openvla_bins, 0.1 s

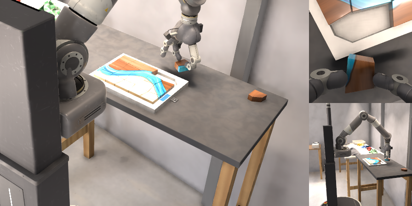R 109 -154 1669, -8 80 59, -52 -54 66, 37, tips 0 -31 158, 30 95 176, 0 29 160, -30 97 175. Base. Camera 926, 9 -80 -59

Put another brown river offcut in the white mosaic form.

120 129 125 126 152 145 37 128 128 128 128 128 128 128 128 128 128 128 128 128 128 128
